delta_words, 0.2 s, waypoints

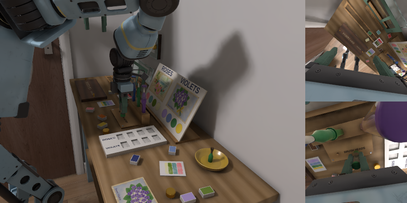R -102 386 787, 0 100 1, 41 1 -91, 20. L -278 122 1137, 0 100 0, 82 0 -57, 110. Base. Camera 443, 2 41 91, 100 -4 0

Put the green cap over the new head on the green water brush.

R up 70 ccw 14 close 10 L right 0 B500500500
